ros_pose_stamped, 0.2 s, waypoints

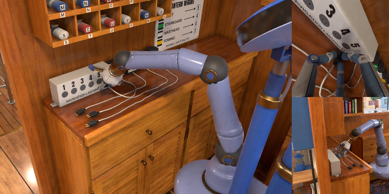R 632 154 66, 67 -11 -73, 20 -92 32, 18, tips 0 -19 145, 11 6 143, -17 10 146. Base. Camera -248 764 691, 59 -59 -55, -68 -73 4
pose: {position: {x: 0.6317, y: 0.1539, z: 0.0662}, orientation: {x: 0.918, y: 0.153, z: 0.345, w: 0.120}}
gripper: {position: 0.0182}
thumb: {thumb_x: 0.0000, thumb_y: -0.0189, thumb_z: 0.1454}
index: {index_x: 0.0105, index_y: 0.0061, index_z: 0.1430}
middle: {middle_x: -0.0174, middle_y: 0.0103, middle_z: 0.1460}
base: {forward: 0.0000, left: 0.0000, turn_left: 0.000}

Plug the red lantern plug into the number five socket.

pose: {position: {x: 0.6385, y: 0.1550, z: 0.0674}, orientation: {x: 0.909, y: 0.145, z: 0.366, w: 0.136}}
gripper: {position: 0.0029}
thumb: {thumb_x: 0.0000, thumb_y: -0.0125, thumb_z: 0.1425}
index: {index_x: 0.0107, index_y: 0.0066, index_z: 0.1425}
middle: {middle_x: -0.0122, middle_y: 0.0026, middle_z: 0.1428}
